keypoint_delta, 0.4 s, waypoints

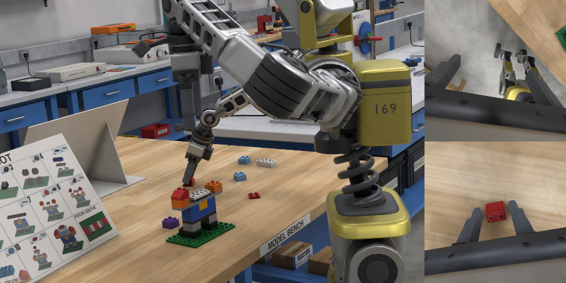R -125 601 2110, -40 91 8, 20 0 98, 46. L -56 248 1278, 0 100 0, 9 0 100, 110. Base. Camera 628, -2 23 97, 100 8 0

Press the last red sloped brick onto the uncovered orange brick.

R500506500500499501500499501 L500500500 B500500500
